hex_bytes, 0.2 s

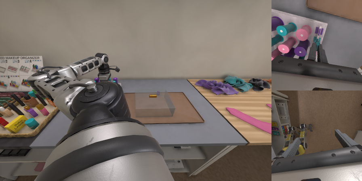R 361 50 -401, 0 100 0, 32 0 -95, 110. L -202 368 548, 0 100 0, 1 0 -100, 7. Base. Head 71 36. Camera 1274, 0 58 81, 100 0 0

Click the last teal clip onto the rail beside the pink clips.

8008008008008008000008007FD88C800800800FFF800800800800800
